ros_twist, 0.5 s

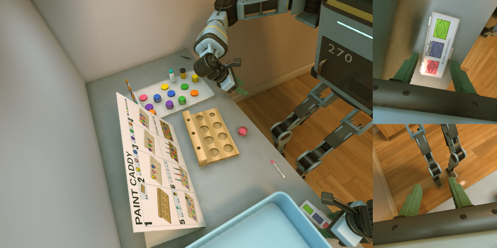R 386 -190 107, -71 27 -65, 36 93 0, 50. L 446 340 15, 2 -14 -99, -98 -20 1, 60. Base. Camera 818 270 683, -19 -56 -80, -90 43 -8

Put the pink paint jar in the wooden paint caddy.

right_twist: {linear: {x: 0.000, y: 0.000, z: 0.000}, angular: {x: 0.00, y: 0.00, z: 0.00}}
right_gripper: {position: 0.050}
left_twist: {linear: {x: 0.009, y: -0.001, z: 0.133}, angular: {x: 0.00, y: 0.00, z: 0.00}}
left_gripper: {position: 0.060}
cmd_vel: {linear: {x: 0.000, y: 0.000}, angular: {z: 0.000}}
